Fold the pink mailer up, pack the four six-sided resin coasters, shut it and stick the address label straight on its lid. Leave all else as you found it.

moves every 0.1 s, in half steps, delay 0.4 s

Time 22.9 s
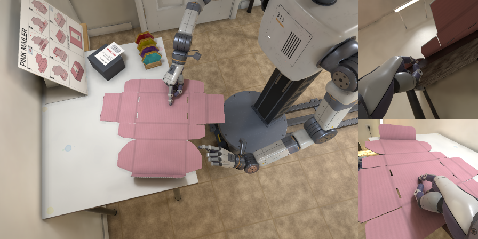C567 R496740387527590467428496430000t532578594i532617618m506540564r490538559l478537555e522701501 L523760322404525510525597498000t533422595i529395623m505460564r490463559l478462554e642735339

R505528522501508504500 L483500499i500499500
R504544507510504499500i503505499
R506552500517502494500
R520546504516500493500
R535538510i496495502
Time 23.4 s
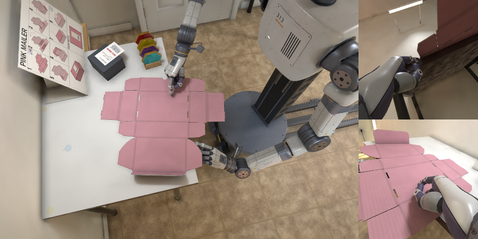C567 R497735393521590463424491436000t532578594i524602623m506540564r490538559l478537555e526696508 L513759325406525523524597495000t533422595i529390621m505460564r490463559l478462554e631735332

R544532511i495490505
R548526512i494485508
R539526510i494482509
Ri493479511
R510526505i493476511 L498500501
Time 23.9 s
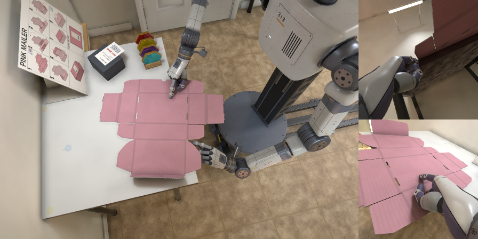C567 R500742395518592466422493438000t532578594i534626613m506540564r490538559l478537555e529699508 L513759325406525522524597494000t533422595i529390622m505460564r490463559l478462554e631735332

Ri493475512r501499499
Ri492472512
Ri492471512
Ri492468513
Ri491467513 L498500501
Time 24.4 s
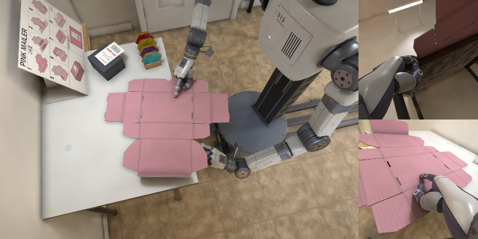C567 R505742396518593467422493438000t532578594i533627612m506540564r490538559l478537555e531699510 L513759325406525522524597495000t533422595i529390622m505460564r490463559l478462554e631735332

Ri491465513
Ri491463513r499501500
Ri491461512
Ri491460512
Ri490460511
Ri490460511 L498500501
L493488498
